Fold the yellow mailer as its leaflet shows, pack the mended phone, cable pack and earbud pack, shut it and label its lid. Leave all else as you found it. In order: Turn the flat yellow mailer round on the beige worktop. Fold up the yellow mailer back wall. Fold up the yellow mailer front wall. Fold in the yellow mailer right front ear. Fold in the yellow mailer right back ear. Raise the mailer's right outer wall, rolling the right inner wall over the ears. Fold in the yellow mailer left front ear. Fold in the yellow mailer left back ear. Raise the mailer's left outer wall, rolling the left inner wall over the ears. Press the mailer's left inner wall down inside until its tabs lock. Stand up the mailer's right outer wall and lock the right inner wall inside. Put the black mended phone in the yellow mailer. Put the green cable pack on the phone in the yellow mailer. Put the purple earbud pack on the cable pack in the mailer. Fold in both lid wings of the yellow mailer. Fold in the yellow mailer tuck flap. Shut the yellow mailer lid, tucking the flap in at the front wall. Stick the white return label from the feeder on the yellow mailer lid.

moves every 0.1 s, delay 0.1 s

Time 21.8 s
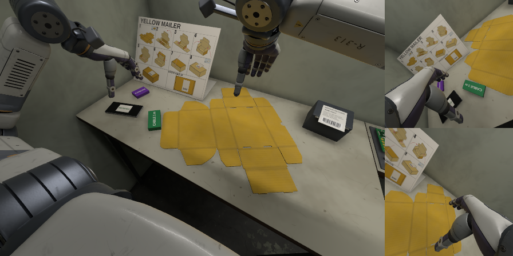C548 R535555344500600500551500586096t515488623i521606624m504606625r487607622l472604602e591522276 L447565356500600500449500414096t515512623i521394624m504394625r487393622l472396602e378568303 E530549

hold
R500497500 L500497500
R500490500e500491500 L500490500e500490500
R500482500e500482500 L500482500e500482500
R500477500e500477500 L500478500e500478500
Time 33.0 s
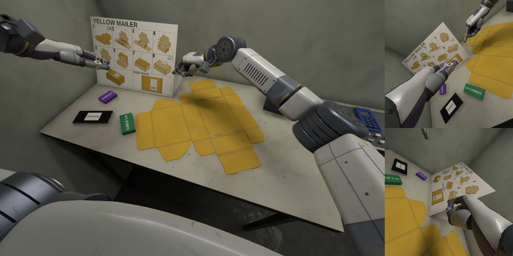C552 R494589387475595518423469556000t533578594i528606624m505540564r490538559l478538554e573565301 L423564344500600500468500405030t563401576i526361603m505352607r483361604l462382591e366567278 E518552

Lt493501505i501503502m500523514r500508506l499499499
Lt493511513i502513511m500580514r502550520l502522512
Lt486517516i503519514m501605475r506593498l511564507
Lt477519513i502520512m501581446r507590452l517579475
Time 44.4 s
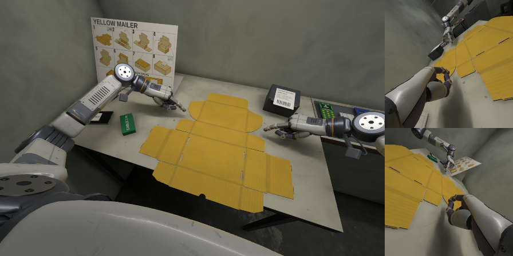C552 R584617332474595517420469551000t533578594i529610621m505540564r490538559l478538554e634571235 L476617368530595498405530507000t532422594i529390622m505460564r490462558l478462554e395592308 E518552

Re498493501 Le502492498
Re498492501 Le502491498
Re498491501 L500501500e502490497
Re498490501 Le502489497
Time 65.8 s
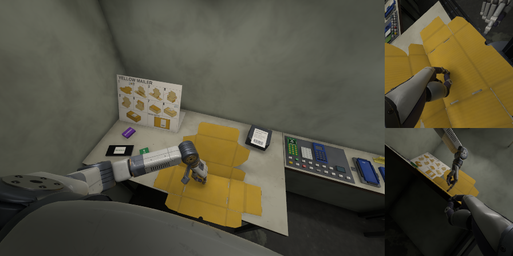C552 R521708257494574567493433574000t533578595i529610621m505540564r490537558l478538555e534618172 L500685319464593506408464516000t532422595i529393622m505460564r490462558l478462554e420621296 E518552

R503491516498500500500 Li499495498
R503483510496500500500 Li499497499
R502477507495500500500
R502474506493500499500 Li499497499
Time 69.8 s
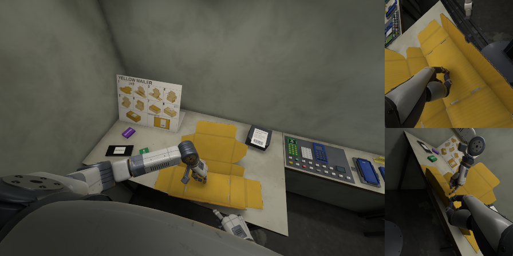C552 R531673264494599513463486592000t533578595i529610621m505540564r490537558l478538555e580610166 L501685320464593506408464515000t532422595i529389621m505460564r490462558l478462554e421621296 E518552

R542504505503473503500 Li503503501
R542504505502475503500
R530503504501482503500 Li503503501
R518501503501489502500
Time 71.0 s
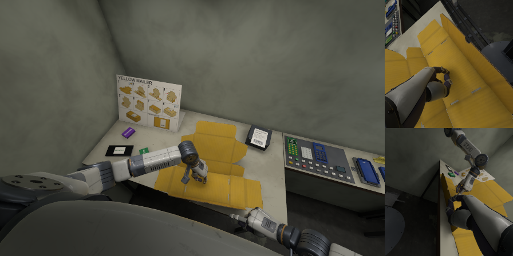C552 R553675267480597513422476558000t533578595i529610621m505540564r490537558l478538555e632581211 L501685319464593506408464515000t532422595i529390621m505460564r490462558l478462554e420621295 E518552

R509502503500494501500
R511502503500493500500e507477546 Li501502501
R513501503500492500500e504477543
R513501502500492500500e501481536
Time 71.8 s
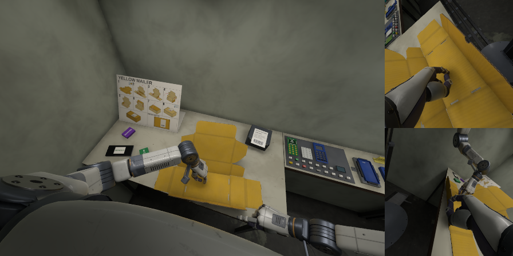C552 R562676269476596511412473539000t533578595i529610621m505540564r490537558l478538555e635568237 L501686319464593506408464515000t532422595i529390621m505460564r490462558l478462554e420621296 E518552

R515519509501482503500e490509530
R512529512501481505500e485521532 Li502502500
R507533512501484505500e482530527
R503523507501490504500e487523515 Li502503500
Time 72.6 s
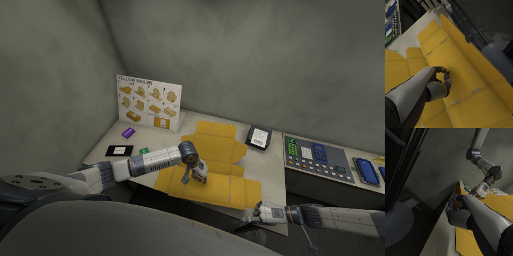C552 R566689273466594505407466514000t533578595i529610621m505540564r490537558l478538555e628578250 L501686319464593506408464515000t532422595i529390620m505460564r490462558l478462554e420621296 E518552

hold
Li501503502
R500500501 Li501504502
hold
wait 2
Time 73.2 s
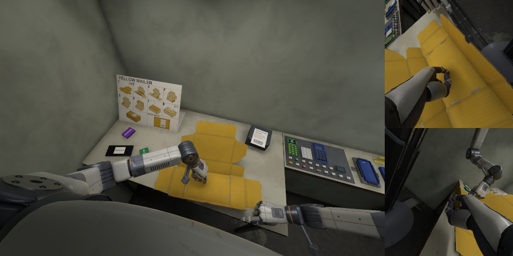C552 R566689273466594505407466514000t533578595i529610621m505540564r490537558l478538555e628577249 L501686319464593506408464515000t532422595i529390621m505460564r490462558l478462554e420621296 E518552

Re501502496
Re503506487
Re504509480
Re504510476
Re503511477
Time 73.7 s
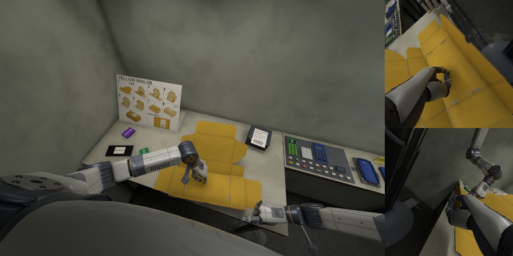C552 R566689273466594505407466514000t533578595i529610621m505540564r490537558l478538555e629579245 L501686319465593506408464515000t532422595i529390621m505460564r490462558l478462554e420621295 E518552

Re502511478
Re501511478
Re499512480
Re498512479
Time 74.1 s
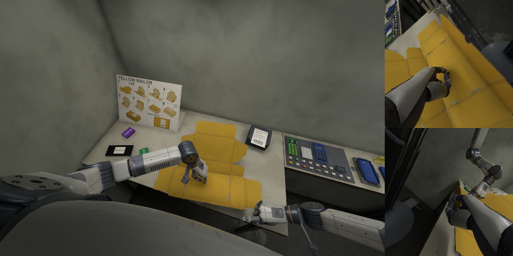C552 R566688273466594505407466514000t533578595i529610621m505540564r490537558l478538555e630584234 L501685319465593506408464515000t532422595i529390621m505460564r490462558l478462554e420621295 E518552

Re498511479
Re497512480
R499500501e496513481
Re495512480
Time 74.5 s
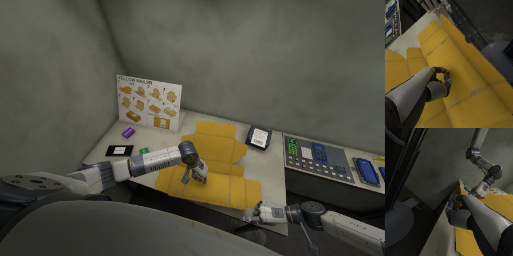C552 R566689273466594505407466514000t533578595i529610621m505540564r490537558l478538555e629589225 L501686319464593506408464515000t532422595i529390621m505460564r490462558l478462554e420621296 E518552

Re493514481
Re492514481
Re491515481 Li502503502
Re491515482
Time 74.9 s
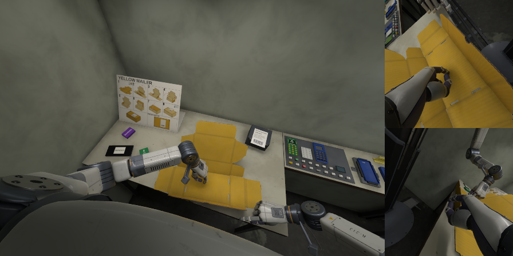C552 R566689273466594505407466514000t533578595i529610621m505540564r490537558l478538555e626595217 L501686319464593506408464515000t532422595i529390621m505460564r490462558l478462554e420621296 E518552

Re489516482
Re487516482 Li501505501
Re486517482 Li501506501
Re484518483 Li501505501
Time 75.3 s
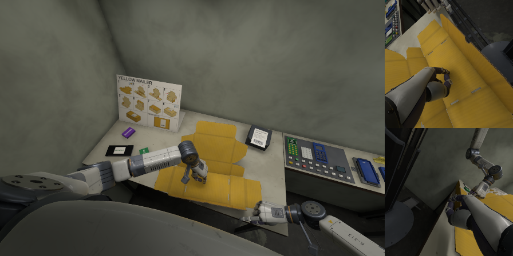C552 R566689273466594505407466514000t533578595i529610621m505540564r490537558l478538555e621602210 L501686319465593506408464515000t532422595i529390622m505460564r490462558l478462554e420621295 E518552

Re482519483 Li501502500
Re479520484
Re476521485
R500500501e478518488
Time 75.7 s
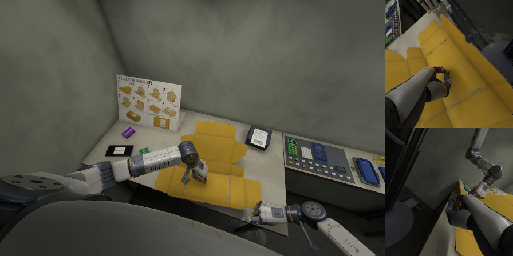C552 R566689273466594505407466514000t533578595i529610621m505540564r490537558l478538555e612609203 L501686319464593506408464515000t532422595i529390621m505460564r490462558l478462554e420621296 E518552

Re487511493
hold
Li502504502
hold
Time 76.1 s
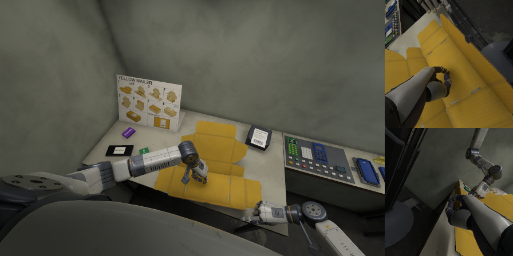C552 R566689273466594505407466514000t533578595i529610621m505540564r490537558l478538555e609612201 L501685319464593506408464515000t532422595i529390621m505460564r490462558l478462554e420621296 E518552

hold
R502510516500497500500 Li501503501
R505518531500494500500
R504512538500493500500
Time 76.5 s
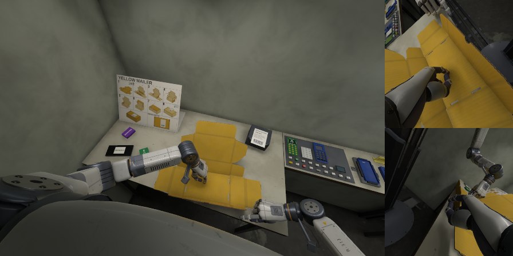C552 R567692279466594504407466510000t533578595i529610621m505540564r490537558l478538555e607616209 L501685320464593506408464515000t532422595i528390621m505460564r490462558l478462554e420621296 E518552

R503500534500494500500
R500493530500495499500
R497491529500496499500
R491491527500497500500
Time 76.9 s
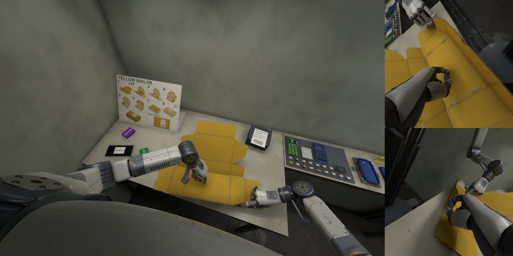C552 R568691292466594501406466503000t533578595i530610622m505540564r490537558l478538555e605618223 L501685319464593506408464515000t532422595i529390621m505460564r490462558l478462554e420621296 E518552

R486492525500498500500i499501499
R480493520500498499500i498501499
R477494516499499497500
R473495509499500494500i498502499
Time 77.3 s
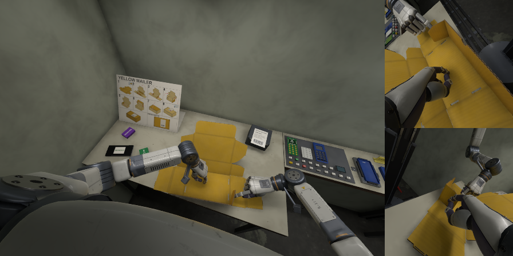C552 R560688300468595500405468500000t533578595i529608621m505540564r490537558l478538555e603619230 L501685319464593506408464515000t532422595i529391621m505460564r490462558l478462554e420621295 E518552

R472495504500501490500 Li501502501
R472496497500501487500
R475497493500500486500i500501500e499502493
R479499490500500489500e498502492
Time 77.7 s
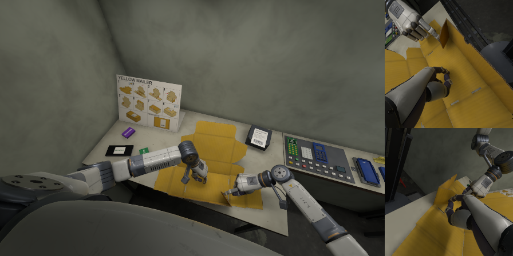C552 R550686299484599500401484500000t533578595i528609621m505540564r490537558l478538555e602619229 L501685319464593506408464515000t532422595i529391622m505460564r490462558l478462554e420621296 E518552

R484501490501500492500
R491502493i501502500 Li501502501
R500501499500500500500
R515502507499501508500
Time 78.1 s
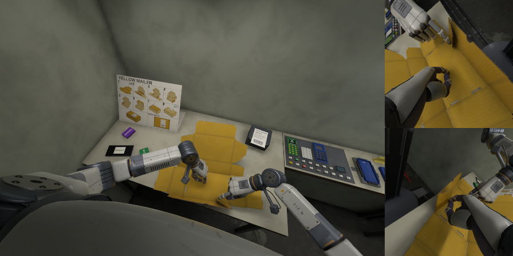C552 R546687297491600500400491500000t533578595i528610622m505540564r490537558l478538555e602620227 L501686319464593506408464515000t532422595i529390622m505460564r490462558l478462554e420621296 E518552

R530503513500501516500i501501499 Li501501500
R540504509501504518500i501502499
R543503501501507514500i501499500
R546503500500510508500
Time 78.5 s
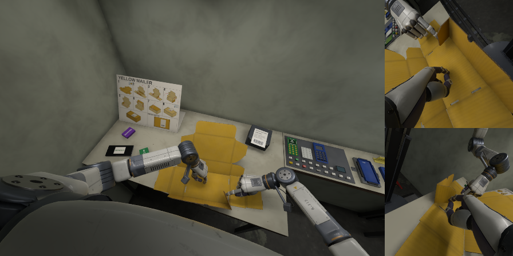C552 R560688299470595502405470506000t533578595i529612621m505540564r490537558l478538555e603619226 L501686319465593506408464515000t532422595i529390621m505460564r490462558l478462554e420621295 E518552

R549501507500511505500i500498501
R547501518500512502500
R543502529500512500500
R534505538500511499500
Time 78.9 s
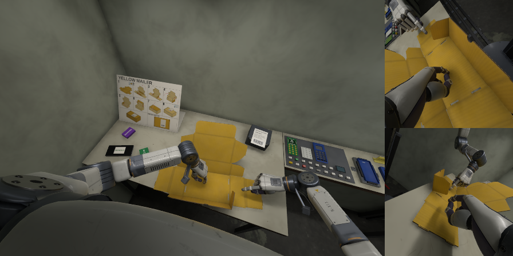C552 R579688306466594508409466521000t533578595i529610622m505540564r490537558l478538555e606616230 L501686319464593506408464515000t532422595i529390621m505460564r490462558l478462554e420621296 E518552

R525507542500510499500
R514508541500507500500
R507508537500505500500
R500508532500503499500
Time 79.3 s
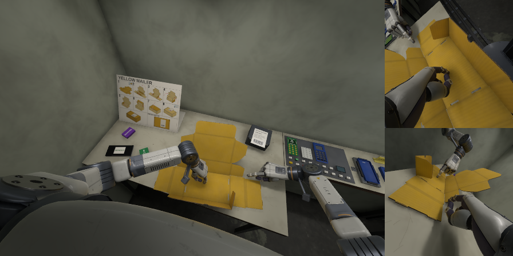C552 R586691322467594511412465531000t533578595i529610622m505540564r490537558l478538555e601615247 L501686319464593506408464515000t532422595i529390621m505460564r490462558l478462554e420621296 E518552

R495508526500502499500
R487507518
R482507511
R481505504500499500500
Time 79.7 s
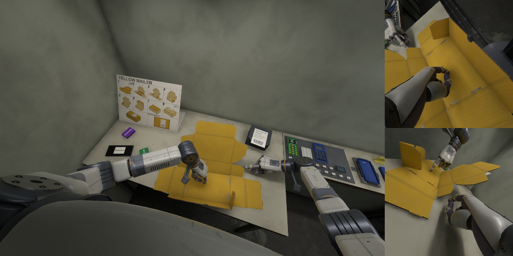C552 R582694330468594512412466532000t533578595i529610622m505540564r490537558l478538555e596614257 L501686319464593506408464515000t532422595i529390621m505460564r490462558l478462554e420621295 E518552

R484501498500496500500
R489497489500493501500
R492494482501492502500
R491493478500494502500i500501499
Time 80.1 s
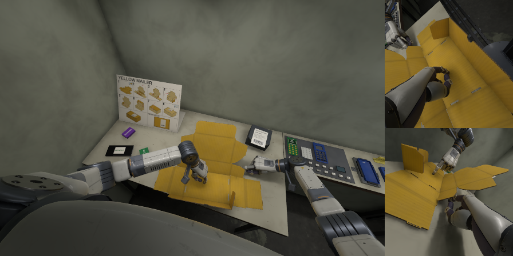C552 R576693326466593510410464525000t533578595i529610622m505540564r490537558l478538555e597616253 L501686319464593506408464515000t532422595i529390621m505460564r490462558l478462554e420621295 E518552

R488492476500498500500e509510463
R483491476500505498500e510512450
R479492475500513498500i501500500
R474494476499520498500
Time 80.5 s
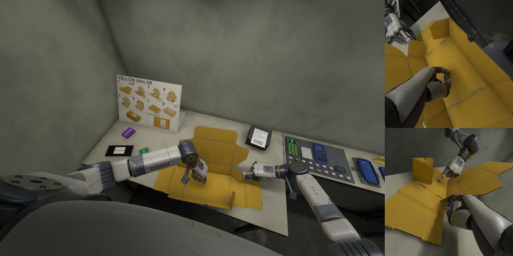C552 R570689316468594511411466531000t533578595i528610621m505540564r490537558l478538555e600620234 L501685319464593506408464515000t532422595i529391621m505460564r490462558l478462554e420621295 E518552

R471496478499525498500
R468497486497524496500
R468498494496520494500i501502499
R471501505498512497500
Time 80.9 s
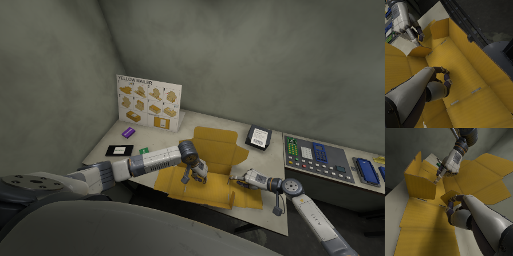C552 R558688310479596516423473559000t533578595i529608622m505540564r490537558l478538555e601621216 L500685320464593506408464515000t532422595i528390621m505460564r490462558l478462554e420621296 E518552

R476507512501506500500i501503499
R482510516
R488509516
R494506511
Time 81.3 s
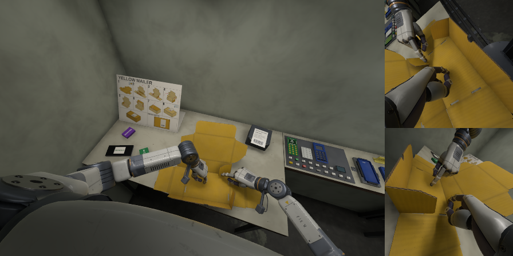C552 R550691315479596518427473562000t533578595i530611621m505540564r490537558l478538555e596624219 L501685319464593506408464515000t532422595i529390621m505460564r490462558l478462554e420621296 E518552

R500502503
R510494490499500499500 Li501501501
R521489481498499499500
R530491483501494502500i499499500
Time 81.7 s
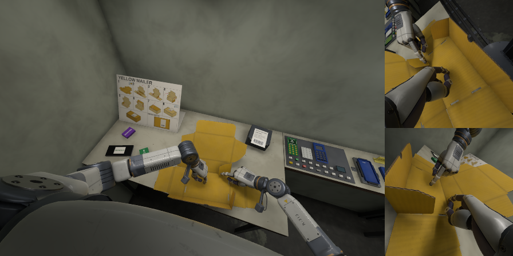C552 R554689312480597517426474562000t533578595i530611621m505540564r490537558l478538555e599622217 L501685319465593506408464515000t532422595i529390622m505460564r490462558l478462554e421621296 E518552

R536495489504490506500 Li501500500
R540495486504494506500 Li501499499
R542492479502501504500
R539491472499509501500e513484465 Li501499499
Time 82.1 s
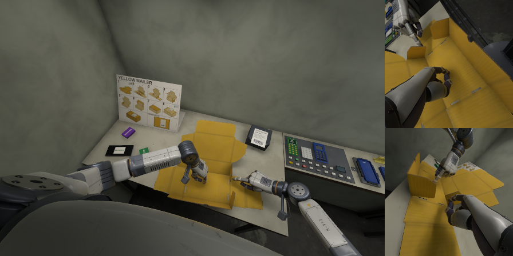C552 R569686305473594520424466556000t533578595i529610621m505540564r490537558l478538555e605617210 L501685319464593506408464515000t532422595i529390621m505460564r490462558l478462554e420621295 E518552

R534490472497514499500e513481462 Li501500500
R525492476493518497500e515478467 Li500501500
R517493483489520496500e519475476
R510493488487522497500e519475485
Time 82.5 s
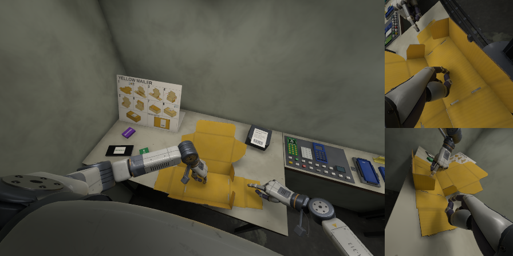C552 R580683296479596518436472572000t533578595i529610621m505540564r490537558l478538555e609611200 L500686320464593506408464515000t532422595i529390621m505460564r490462558l478462554e420621296 E518552

R507493490487522497500e516479489 Li501501501
R505493490487522499500e507487489
R505493492486522501500e492502486 Li501502501
R507493494486523502500e477516484 Li501501501
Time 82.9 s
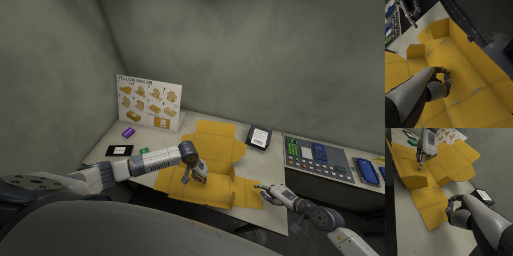C552 R583680290485599504464491593000t533578595i529610621m505540564r490537558l478538555e614604193 L500686319464593506408464515000t532422595i529390621m505460564r490462558l478462554e420621296 E518552

R507495495486523502500e466527484
R508494496486522503500e447539487
R508494497487521504500e429547495
R509495497487521505500e422547508 Li501499500
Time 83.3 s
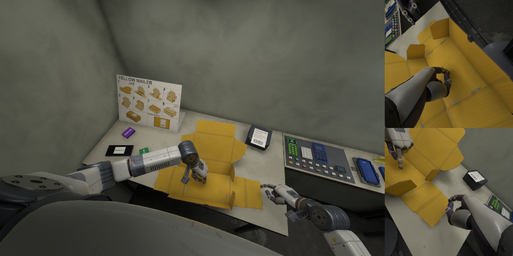C552 R586677288479597491495509600000t533578595i529610621m505540564r490537558l478538555e593618188 L500686319464593506408464515000t532422595i529390622m505460564r490462558l478462554e420621296 E518552

R508496497488519506500e429539519
R504498499492512504500e455523517 Li501499499
R501500500e481509509
Li501499499
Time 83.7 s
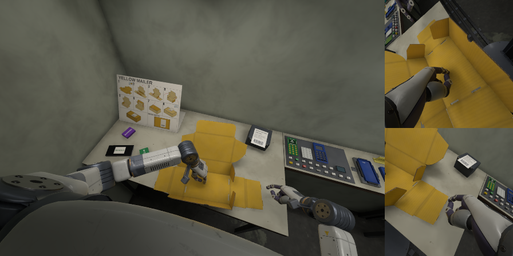C552 R588676286472595484513520597000t533578595i529610621m505540564r490537558l478538555e574628193 L501686319465593506408464515000t532422595i529389621m505460564r490462558l478462554e421621295 E518552

Li500501500
hold
Rt499499502i499499501
Rt499485515i496499501m500500501r500501501
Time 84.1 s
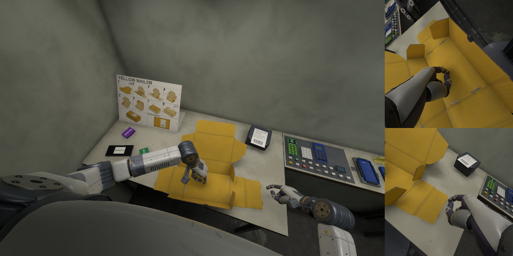C552 R588676286472595484512520597000t533577595i529610621m505540564r490537558l478538555e574628193 L500686319464593506408464515000t532422595i529390621m505460564r490462558l478462554e420621296 E518552

Rt493454531i491497502m501501505r500501503l500500501
Rt489426528i489496502m501502507l501500502 Li500501501
Rt486431515m501501506r500502505l501501504
Rt488450500i495498501m500502505r500501504
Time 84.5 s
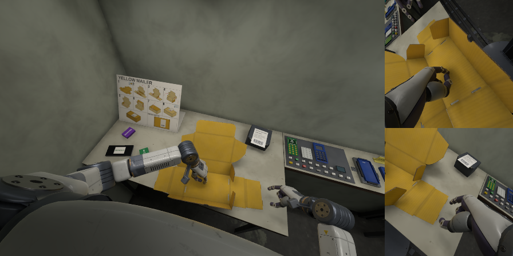C552 R588676286472595484512520597047t523513627i518607623m506542571r490538562l479538557e574628193 L501685319464593506408464515000t532422595i529390621m505460564r490462558l478462554e420621296 E518552

Rt492475496m500502504
hold
Rr500501501l500501501
R500500501r500501501
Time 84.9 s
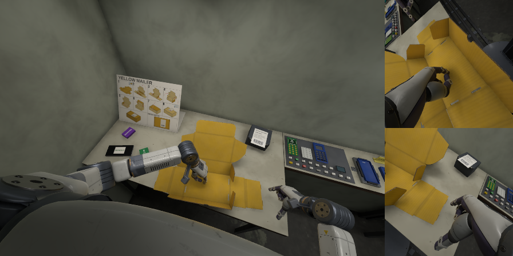C552 R588676286472595484512520597071t516489623i516606624m506544574r490539565l479539559e574628193 L501685319464593506408464516000t532422595i529390622m505460564r490462558l478462554e420621296 E518552

R498500502501500501500r500501501
R495500504503498502500
R492499507505496503500
R488498509507495503500e501499499
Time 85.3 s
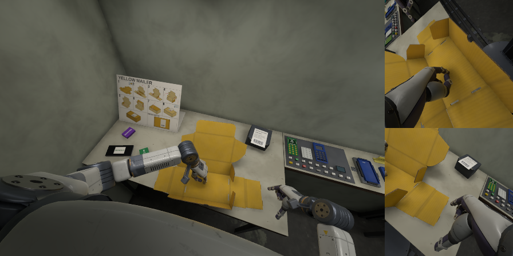C552 R586675288470595487509516598072t515488623i516606624m506544575r490540566l478539560e574629193 L501685319464593506408464516000t532422595i529390622m505460564r490462558l478462554e420621296 E518552

R485497512510494504500e501499497 Li501501500
R483495513512493505500e501499497
R481493515514493507500e500499497
R479491516516493507500e499499497
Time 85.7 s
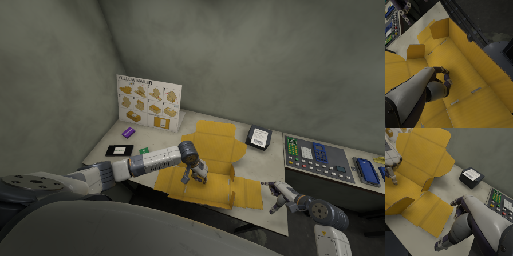C552 R579673294464593499499500600072t515488623i516606624m506544575r490540566l478539560e574628192 L501685319464593506408464515000t532422595i529390621m505460564r490462558l478462554e420621296 E518552

R478489518518494507500e499499496
R479487518519496507500e499498496
R482485519521498508500e499498495 Li500501500
R486484519521501508500e499498495
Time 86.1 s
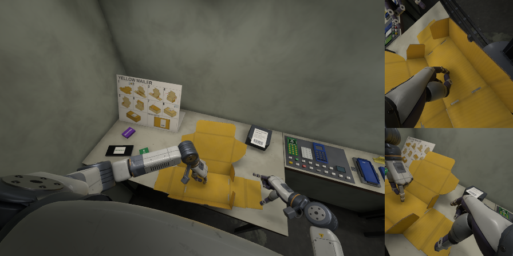C552 R570667302455587521494473596072t515488623i516606624m506544575r490540566l478539560e574628191 L501686319464593506408464515000t532422595i529390621m505460564r490462558l478462554e420621296 E518552

R490484519521505507500e499499494
R495485517519508507500e499498494 Li500503501
R501487516517511506500e499498494
R507491514514515506500e498498494
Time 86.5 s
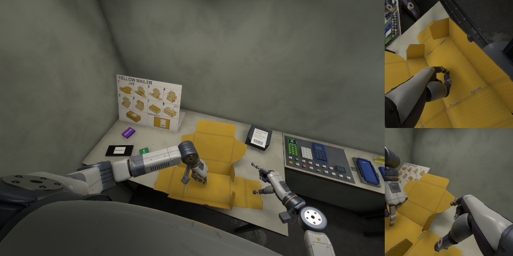C552 R568660310451573548507448585072t515488623i516606624m506544575r490540566l478539560e573627188 L501686319464593506408464515000t532422595i529390621m505460564r490462558l478462554e420621296 E518552

R513498511511518505500e498498494 Li500503502
R519505508507521504500e498498494 Li500503502
R524513505501523503500e497499495
R528521502496525502500e496500497 Li500502501
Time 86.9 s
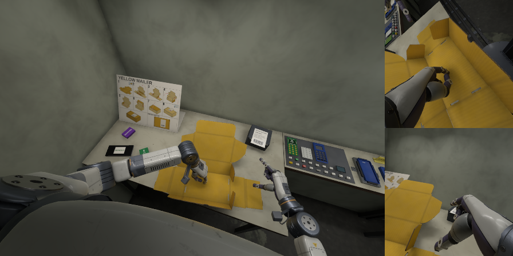C552 R576661314464565567533441574072t515488623i516606624m506544575r490540566l478539560e573626186 L501685319464593506408464515000t532422595i529391622m505460564r490462558l478462554e420621296 E518552

R530528499490527501500
R529532495485527501500e495501501
R526529494482525500500e493503504
R521524493481521500500e492505507
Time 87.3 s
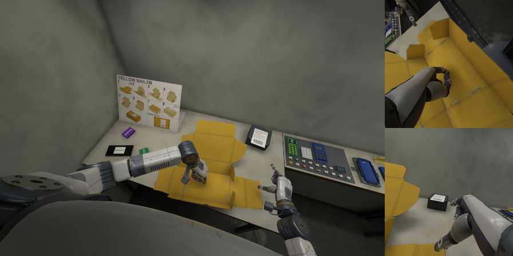C552 R588674312488576563559454566072t515488623i516606624m506544575r490540566l478539560e571626186 L501686319464593506408464515000t532422595i529390622m505460564r490462558l478462554e420621296 E518552

R516518493480519501500e492506510
R513513493480517501500e492506512
R508508493481514502500e492507513
R504505492482512503500e492507513
